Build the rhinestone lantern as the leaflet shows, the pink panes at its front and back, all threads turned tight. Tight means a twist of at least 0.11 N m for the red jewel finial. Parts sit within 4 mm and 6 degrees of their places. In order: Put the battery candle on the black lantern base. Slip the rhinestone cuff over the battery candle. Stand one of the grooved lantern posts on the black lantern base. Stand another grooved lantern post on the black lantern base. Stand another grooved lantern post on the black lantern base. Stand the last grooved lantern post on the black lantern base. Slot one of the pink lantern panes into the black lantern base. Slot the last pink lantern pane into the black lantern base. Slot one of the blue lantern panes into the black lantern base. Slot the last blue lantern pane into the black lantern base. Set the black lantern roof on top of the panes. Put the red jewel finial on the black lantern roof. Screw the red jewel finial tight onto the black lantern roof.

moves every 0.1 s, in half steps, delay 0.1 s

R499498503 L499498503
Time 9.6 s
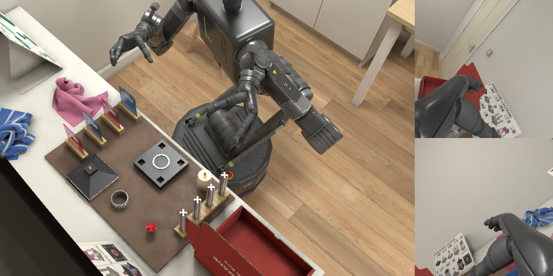C557 R449782512524506403407472476096t515488623i521606624m504606625r487607622l472604602e462855605 L520740420422519441439496579096t515512623i521394624m504394625r487393622l472396602e597776439

R499494503e506498494 L499492503
R501482502e516490488 L502480503e505484504
R502466503498500501500e525476487 L503466505498500501500e511466507
R502454503e528464488 L503454505e515450509
R500446504e523456484 L503444505e520434513
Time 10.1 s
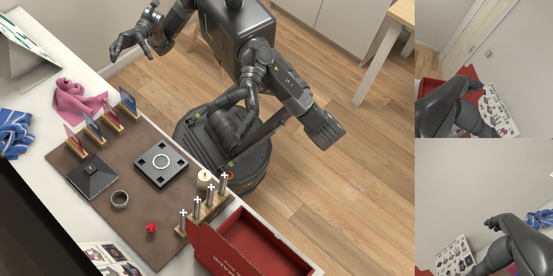C557 R450776512524505403407472476096t515488623i521606624m504606625r487607622l472604602e466850603 L521734420421518441439496579096t515512623i521394624m504394625r487393622l472396602e599769440

R499444503e516452483 L499444503e521430515
R498452501e515454491 L497450502e517438513
R498458501e517456497 L497456502e512446509
R498458501e518456498 L497458502e512448509
R498458501e516456499 L498458501e512446509
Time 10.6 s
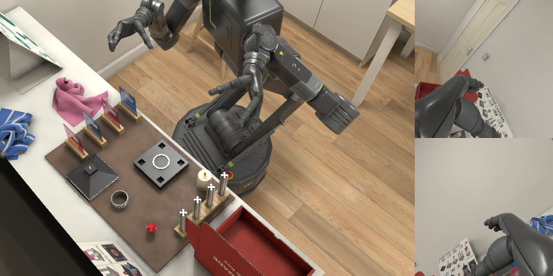C557 R450763512524506403407472476096t515488623i521606624m504606625r487607622l472604602e470838601 L521722421421518441439496579096t515512623i521394624m504394625r487393622l472396602e604752444

R497460502e516458499 L498458501e512446509
R497462502e514458500 L496458500e510448508
R496460500e512458497 L496458500e509448506
R496460500e514458496 L494460501e509448506
R496460500e514458496 L494460501e508450505
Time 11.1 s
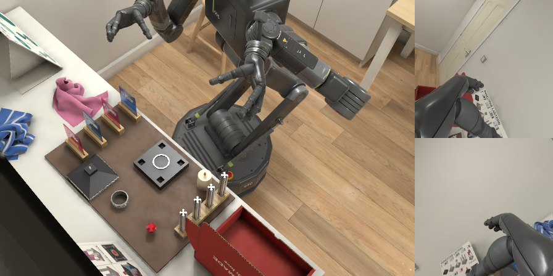C557 R450753512524506403407472476096t515488623i521606624m504606625r487607622l472604602e473827601 L521711420421518441439496579096t515512623i521394624m504394625r487393622l472396602e607738446

R498462501e517458497 L496460500e505452504
R498470501e523462502 L496468500502500499500e503462501
R496486500502500499500e522476501 L496482500
hold
L497500502
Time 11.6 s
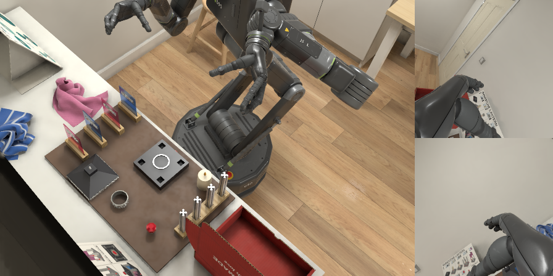C557 R449747512524506403407472475096t515488623i521606624m504606625r487607622l472604602e478820601 L520705420422519441439496579096t515512623i521394624m504394625r487393622l472396602e607729446

hold
hold
hold
R492500517506498501500e468490529
R481504533515494502500e436474563
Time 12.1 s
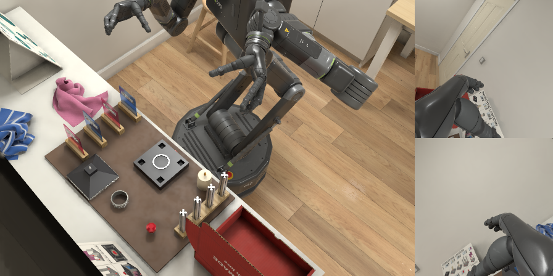C557 R449747513524508403407472475096t515488623i521606624m504606625r487607622l472604602e476819603 L520705420421519441439496579096t515512623i521394624m504394625r487393622l472396602e607730446

R465510557526492505500e411456592
R455512575535488507500e409440608
R450514587540486508500e419428616
R450514590545486508500
R450516590545486508500
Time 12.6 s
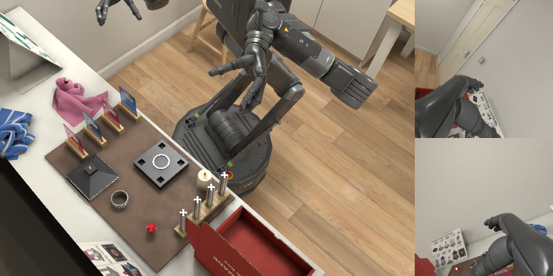C557 R438752532532538413412478458096t515488623i521606624m504606625r487607622l472604602e455804630 L520705420421519441439496579096t515512623i521394624m504394625r487393622l472396602e607730446

R449516588545486508500
R449518588545484508500
R449518588545484508500
R451516584542486507500
R456514577539488506500
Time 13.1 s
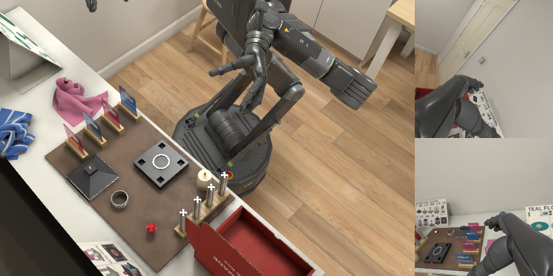C557 R426758555538570439420492441096t515488623i521606624m504606625r487607622l472604602e448784649 L520705420421519441439496579096t515512623i521394624m504394625r487393622l472396602e607730446

R465512562532490506500
R476508541522492505500
R487506520511496503500
hold
hold
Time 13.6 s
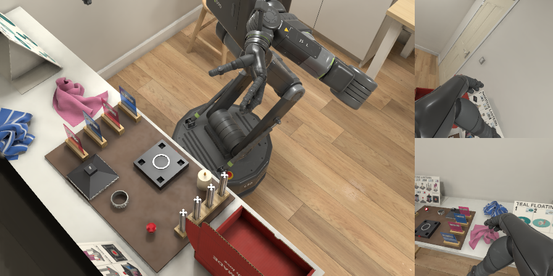C557 R420761565538580454423500436096t515488623i521606624m504606625r487607622l472604602e447778653 L520705420421519441439496579096t515512623i521394624m504394625r487393622l472396602e607730446

hold
hold
hold
R499498498
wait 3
B500503502
B501511507
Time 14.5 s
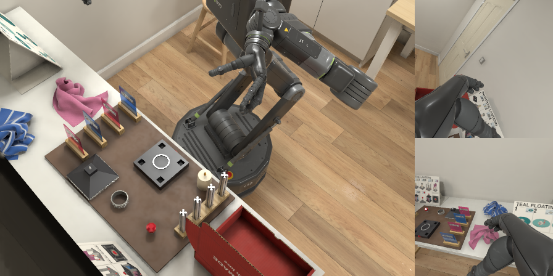C557 R420761565538580454423500436096t515488623i521606624m504606625r487607622l472604602e446778652 L520705420422519441439496579096t515512623i521394624m504394625r487393622l472396602e608730446

B503523515
R504498491503500501500 B504534523
R504496486 B504544530
B504552534
B504556537
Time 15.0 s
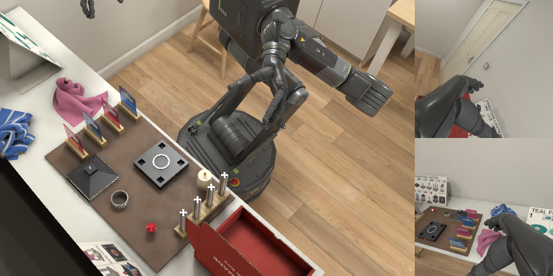C557 R427761540541581458429500430096t515488623i521606624m504606625r487607622l472604602e447777625 L539705404427519435433496574096t515512623i521394624m504394625r487393622l472396602e627731435

B505558539
B505556538
B504553535
B504546531
B503538525
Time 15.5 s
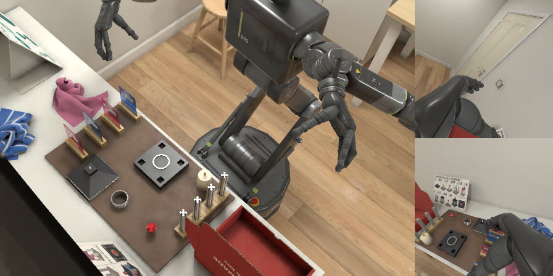C557 R447761497547581465439500421096t515488623i521606624m504606625r487607622l472604602e454777586 L576705377436519425423496564096t515512623i521394624m504394625r487393622l472396602e658730422

B503528518
B502516511
hold
hold
hold
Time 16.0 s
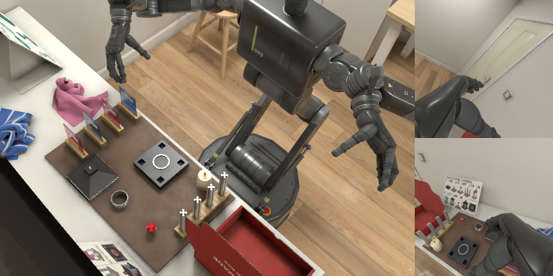C557 R454761484548581467443500418096t515488623i521606624m504606625r487607622l472604602e457777576 L589705370440519422421496561096t515512623i521394624m504394625r487393622l472396602e667728420

hold
hold
hold
hold
hold
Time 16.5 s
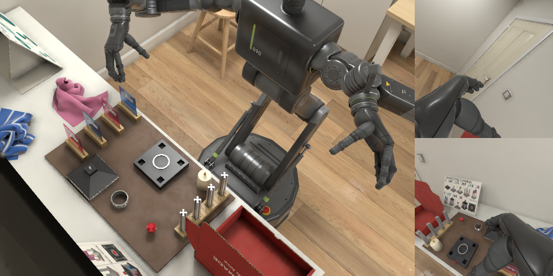C557 R454761484548581467443500418096t515488623i521606624m504606625r487607622l472604602e456777575 L589705371440519422420496560096t515512623i521394624m504394625r487393622l472396602e666730419

hold
E495502
E474509
E443520
E411532
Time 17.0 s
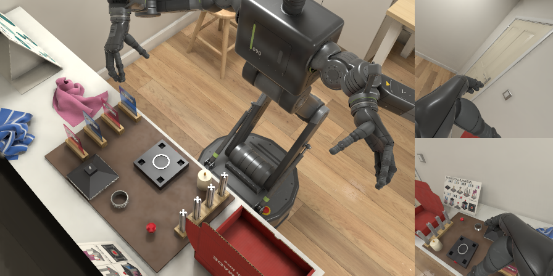C557 R454761484548581467443500418096t515488623i521606624m504606625r487607622l472604602e456777575 L589705371440519422420496560096t515512623i521394624m504394625r487393622l472396602e666730419

E390539
E388540
E404534
E436523
hold
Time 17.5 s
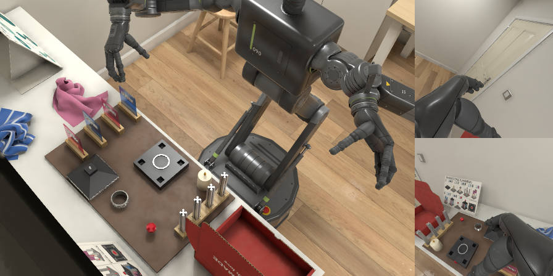C557 R454761484548581467443500418096t515488623i521606624m504606625r487607622l472604602e456777575 L589705371440519422420496560096t515512623i521394624m504394625r487393622l472396602e666730419

hold
hold
hold
hold
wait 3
Ri501500500m501500500r500484501l500495502
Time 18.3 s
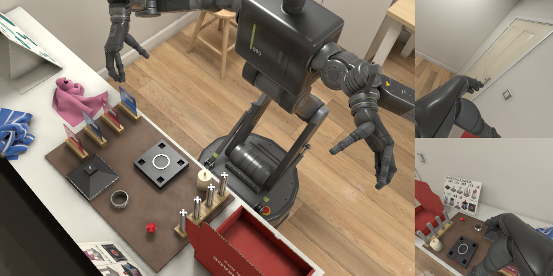C557 R454761484548581467443500418096t515488623i521606624m504606625r487607622l472604602e456777575 L589705371440519422420496560096t515512623i521394624m504394625r487393622l472396602e666730419

Ri502500500r500456492l502471507
Ri502500500m502500500r502439465l506443491
Rr503454448l507443463
Rl504469455
Rl500493469
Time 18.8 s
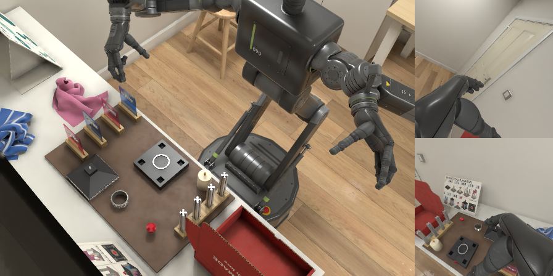C557 R454761484548581467443500418096t515488623i523606624m506606625r490540574l479538573e456777575 L589705371440519422420496560096t515512623i521394624m504394625r487393622l472396602e666730419

Rl500500490
Rt500501500i500495501m500498500r500501496l501501495
R509504491t500507501i500490501m500493500r500501496l501501497
R521512481t500511501i501486501m500488500
R539528462500502500500t500514501i501489500m500488500
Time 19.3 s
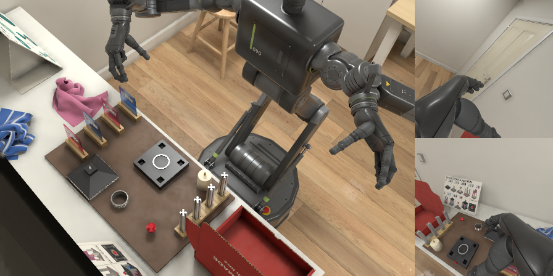C557 R456762482548581467443500418087t515495624i523595626m506599625r490540566l479539559e456778574 L589705371440519422420496560096t515512623i521394624m504394625r487393622l472396602e666730419

R553542447500504500500t500511500i500496500m500489500
R563554439500504500500t500505500i500497500m500495500
R567556437498506499500t500503500m500499500
R568558435498506499500t500501500m500499500
R568558435498506499500
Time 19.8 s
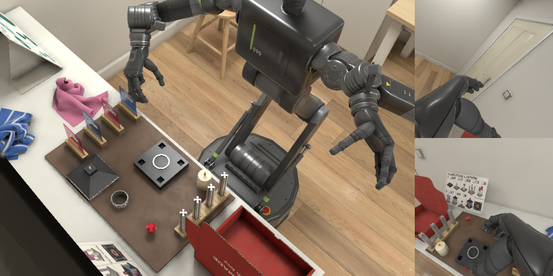C557 R472775467547581464440500420069t515505624i524588626m506590625r490540566l479539559e459787565 L589705371440519422420496560096t515512623i521394624m504394625r487393622l472396602e666730419

R568560435498506499500
R569560436498506499500
R568560438500506500500
R566560439500506500500
R566562439500506500500
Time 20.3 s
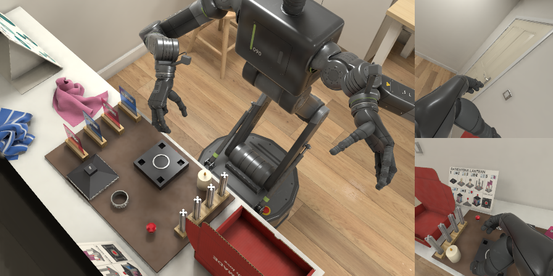C557 R490791450546580462436500423068t515506624i524588626m506589625r490540566l479539559e466799550 L589705371440519422420496560096t515512623i521394624m504394625r487393622l472396602e666730419

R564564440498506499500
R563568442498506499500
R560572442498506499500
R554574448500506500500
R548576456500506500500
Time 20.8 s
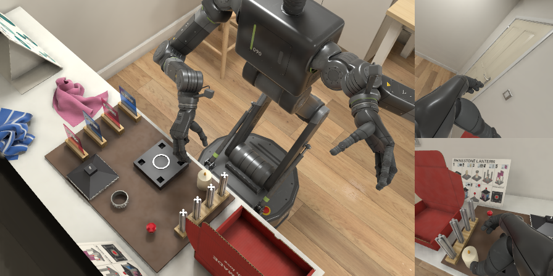C557 R507809435545580459432500426068t515506624i524588626m506589625r490540566l479539559e480810539 L589705371440519422420496560096t515512623i521394624m504394625r487393622l472396602e666730419

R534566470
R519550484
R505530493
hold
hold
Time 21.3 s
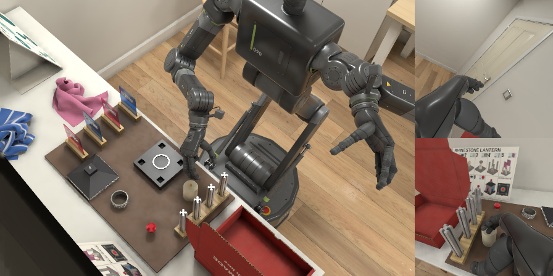C557 R512820430544580458431500428068t515506624i524588626m506589625r490540566l479539559e487814538 L589705371440519422420496560096t515512623i521394624m504394625r487393622l472396602e666729419

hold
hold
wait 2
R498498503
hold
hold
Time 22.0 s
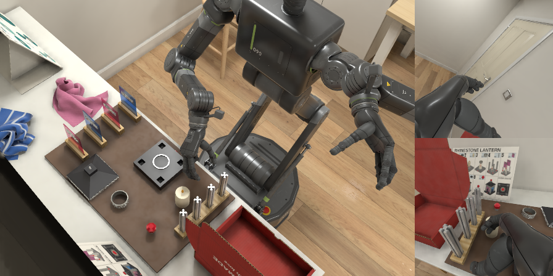C557 R512820431544580458431500428068t515506624i524588626m506589625r490540566l479539559e487814539 L589705371440519422420496560096t515512623i521394624m504394625r487393622l472396602e666729419

hold
R492484494498500499500
R480472486
R458468466498500499500
R439476447498500496500
R429492435
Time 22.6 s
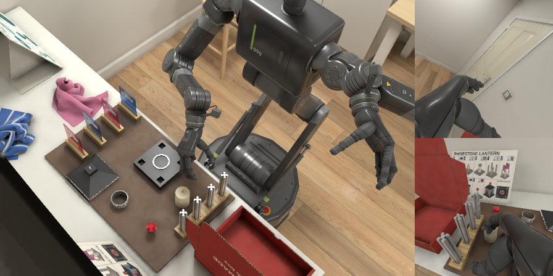C557 R506815426545579457431500428068t515506624i524588626m506589625r490540566l479539559e483811533 L589705371440519422420496560096t515512623i521394624m504394625r487393622l472396602e666729419

R431512439497500498500
R450526457
R471530479
R489520495
R497508500
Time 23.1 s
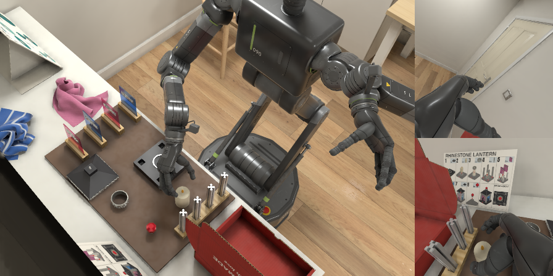C557 R494820414546577457431500427068t515506624i524588626m506589625r490540566l479539559e482808528 L589705370440519422420496560096t515512623i521394624m504394625r487393622l472396602e666729419

hold
hold
hold
R498506503t500505500i500496500m500495500
R498516503e498500506
R496528502t500505500i500496500m500495500
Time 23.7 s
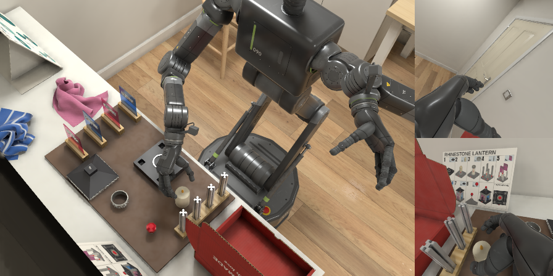C557 R494821414546577456431500428063t515508624i524586626m506586625r490540566l479539559e482808529 L589705370440519422420496560096t515512623i521394624m504394625r487393622l472396602e666729419

R497534500t500505500i500496500m500495500
R499536502i500496500m500495500
R499532502t500504500i500495500m500495500
R499520502t500504500i500495500m500495500
R499512502t500504500i500495500m500495500
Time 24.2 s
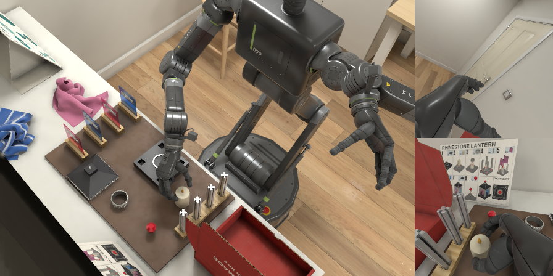C557 R493830414546577456431500428049t515514624i524579626m506578625r490540566l479539559e484810531 L589705371440519422420496560096t515512623i521394624m504394625r487393622l472396602e666729419

Rt500504500i500494500m500495500
Rt500504500i500494500m500495500
Rt500499500i500499500m500499500
Rt500509499i499496499m500497499r500500499l500500499
Rt501518496i499493498m500493497r500500497l500500497
Rt502524495i499489498m500490497
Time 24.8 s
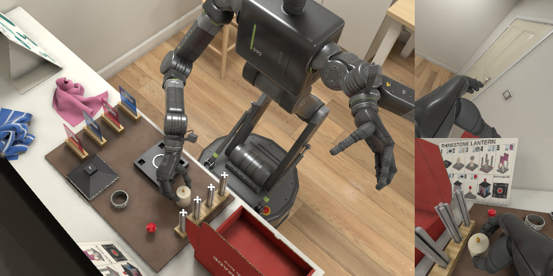C557 R493831414546577456431500428041t515518624i524574625m506573625r490540566l479539559e484810531 L589705371440519422420496560096t515512623i521394624m504394625r487393622l472396602e666729419

Ri499489498m500490497r500500497l501500497
Rt502523495i499487498m500488497r500500497
Rr500500497l501501498
Rl502499502
Ri498488497l501499502
hold
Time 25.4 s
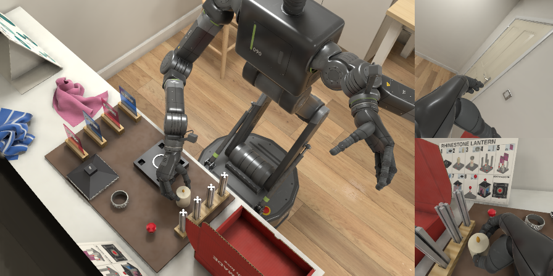C557 R493831414546577456431500428039t515519624i524573626m506572625r491540561l480539556e484810531 L589705371440519422420496560096t515512623i521394624m504394625r487393622l472396602e666729419

Rl501499502
hold
Rl501499501
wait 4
R499482502
R497466508
R484450526
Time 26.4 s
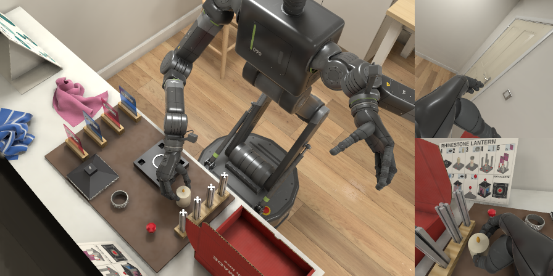C557 R493828414546577456431500428039t515519624i524573625m506572625r491540561l480537558e483810531 L589705370440519422420496560096t515512623i521394624m504394625r487393622l472396602e666729419

R471446551
R456452572
R452468586
R448482591e462482588
R448488591e464476592
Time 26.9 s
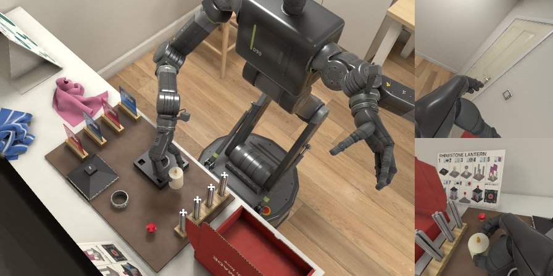C557 R484818430545577456431499428039t515519624i524573625m506572625r491540561l480537558e474807547 L589705371440519422421496561096t515512623i521394624m504394625r487393622l472396602e666729419

R451496583
R458504570
R471514548
R484518526
R493514510
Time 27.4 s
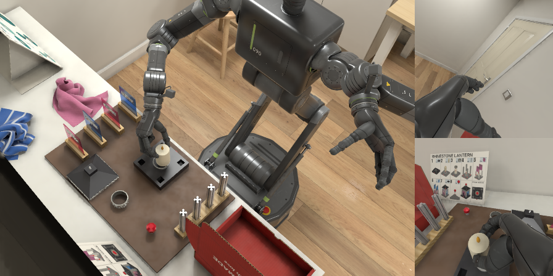C557 R474819447546577456431500428039t515519624i524573625m506572625r491540561l480537558e471803563 L589705371440519422420496561096t515512623i521394624m504394625r487393622l472396602e666730419

hold
hold
hold
R497502498
R495504497502500501500
R494506498
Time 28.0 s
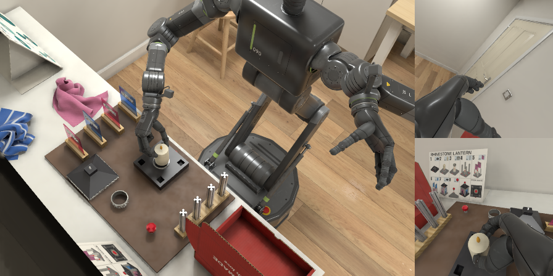C557 R474821448546577456431500428039t515519624i524573625m506572625r491540561l480537558e471803563 L589705371440519422420496560096t515512623i521394624m504394625r487393622l472396602e666730419

R496504499
R497504500
R497504500
R497506500
R500508500
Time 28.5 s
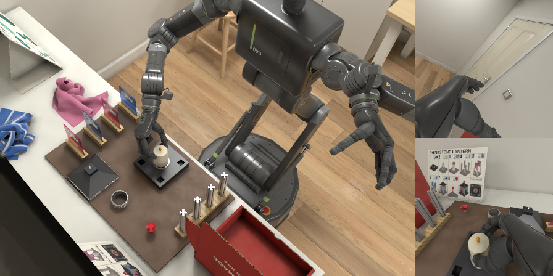C557 R473822447545578457431500428039t515519624i524573625m506572625r491540561l480537558e471803563 L589705371440519422420496560096t515512623i521394624m504394625r487393622l472396602e666730419

R500508500
R499508502
hold
hold
hold
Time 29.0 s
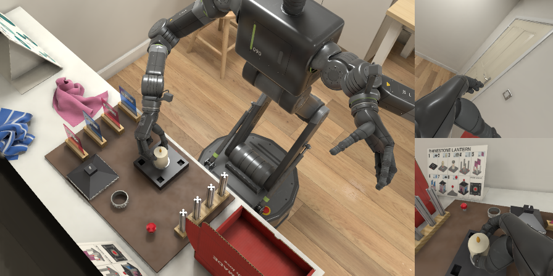C557 R473824447545578457431500428041t516517625i524574626m506573626r491540560l480537558e472803564 L589705371440519422420496560096t515512623i521394624m504394625r487393622l472396602e666730419

Rt501512498i499494499m500494499l500499501
Rt501500500i500499500m500499500l500500501
Rt500499500i500501500m500501500l500501500
Rt500499500i500502500m500502500l500501499
Rt500499500i500502500m500502500
Rt500498500i500503500m500503500
Rt500492500i500508500m500508500r500500502l500500501
Rt500488500i500512500m500513500
Rt500488500i500513500m500514500
Rr500500502l500501501
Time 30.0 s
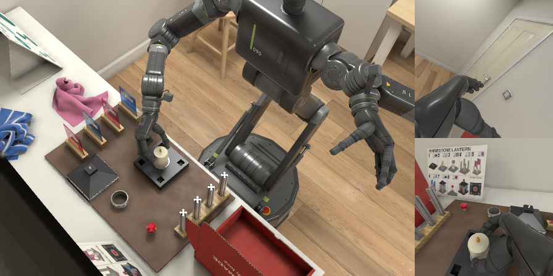C557 R473824447545578457431500428063t515507625i524585626m506585626r491540562l479538558e472803564 L589705371440519422420496560096t515512623i521394624m504394625r487393622l472396602e666730419

hold
Rr500500502l500501501
Rr500500502
hold
R500498500r499500502
hold
R497486500r500500501
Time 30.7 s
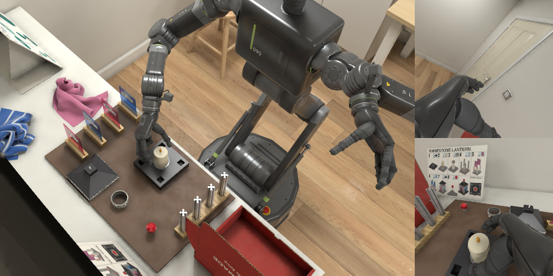C557 R473824447545578457431500428075t515502625i524591626m506592626r490540566l479539560e472803563 L589705371440519422420496560096t515512623i521394624m504394625r487393622l472396602e666730419

R497470500
R496444499499508502500
R495422497499522502500
R484414484497536500500
R470424466496548499500
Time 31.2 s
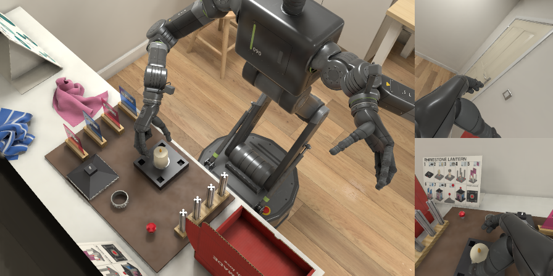C557 R472809446538578450422499438075t515502625i524591626m506592626r490540566l479539560e470803559 L589705371440519422420496560096t515512623i521394624m504394625r487393622l472396602e666730419

R456446452494554498500
R447474440494556498500
R440498433496558499500e527512404
R439516430496560499500e532508403
R444532434496558499500e539506407
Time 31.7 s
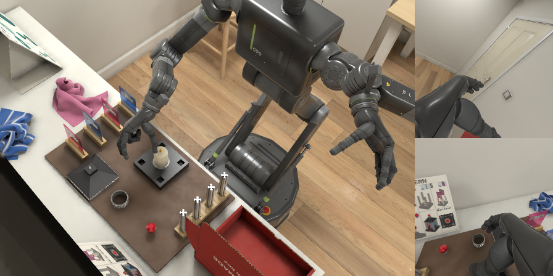C557 R457803430509574434401498484075t515502625i524591626m506592626r490540566l479539560e476806535 L589705370440519422420496560096t515512623i521394624m504394625r487393622l472396602e666730419

R447544436496558499500e534496414
R453556445497558500500e529486420
R460570452497560500500e539488420
R471582462494558501500e553494422
R482590473494556501500e556490424
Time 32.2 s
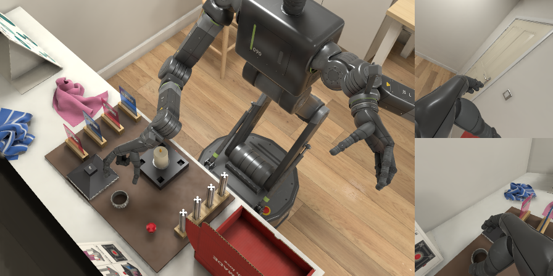C557 R445818416475572435406499535075t515502625i524591626m506592626r490540566l479539560e486804514 L589705370440519422420496560096t515512623i521394624m504394625r487393622l472396602e666729419

R492584484497546500500e538482439
R497568493500528500500e516480460
R497544500500514500500e503488482
R498520503e500494493
hold
